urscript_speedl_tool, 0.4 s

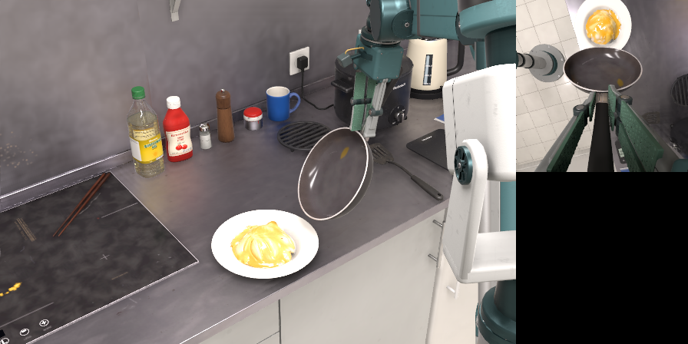R 229 782 1368, -10 99 -4, -32 0 95, 27. Camera 1081, -2 55 83, 100 4 0

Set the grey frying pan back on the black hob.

speedl(in_tool([0.053, 0.030, 0.004, 0.01, 0.58, -0.02]), a=5)
rq_move(255)
